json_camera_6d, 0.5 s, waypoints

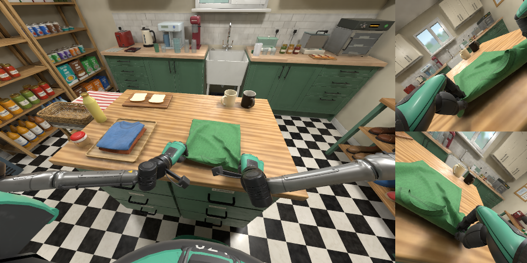R 176 157 531, 7 55 83, 34 -80 50, 0, tips 16 39 124, 22 50 126, 7 48 126, -13 47 121, -28 49 109. L -57 107 576, 18 37 91, -34 89 -29, 0, tips 15 -37 126, 22 -52 126, 3 -51 126, -13 -47 122, -28 -49 109. Base. Head 9 43. Camera 1419, 0 -71 -70
{"right": {"position": [0.176, 0.157, 0.531], "rotation": [-0.939, -0.244, 0.243, 0.337, -0.795, 0.504], "gripper": 0.000, "thumb": [0.016, 0.039, 0.124], "index": [0.022, 0.050, 0.126], "middle": [0.007, 0.048, 0.126], "ring": [-0.013, 0.047, 0.121], "little": [-0.028, 0.049, 0.109]}, "left": {"position": [-0.057, 0.107, 0.576], "rotation": [0.923, 0.260, -0.284, -0.341, 0.894, -0.291], "gripper": 0.000, "thumb": [0.015, -0.037, 0.126], "index": [0.022, -0.052, 0.126], "middle": [0.003, -0.051, 0.126], "ring": [-0.013, -0.047, 0.122], "little": [-0.028, -0.049, 0.109]}, "base": [0.000, 0.000, 0.000], "head": [0.150, 0.750]}

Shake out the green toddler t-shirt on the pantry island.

{"right": {"position": [0.175, 0.169, 0.524], "rotation": [-0.925, -0.270, 0.266, 0.374, -0.767, 0.522], "gripper": 0.000, "thumb": [0.019, 0.074, 0.106], "index": [0.019, 0.030, 0.116], "middle": [0.005, 0.037, 0.119], "ring": [-0.013, 0.047, 0.121], "little": [-0.028, 0.049, 0.109]}, "left": {"position": [-0.061, 0.122, 0.565], "rotation": [0.923, 0.263, -0.281, -0.346, 0.887, -0.307], "gripper": 0.000, "thumb": [0.020, -0.077, 0.106], "index": [0.018, -0.030, 0.116], "middle": [0.005, -0.041, 0.120], "ring": [-0.013, -0.048, 0.122], "little": [-0.028, -0.050, 0.109]}, "base": [0.000, 0.000, 0.000], "head": [0.150, 0.749]}
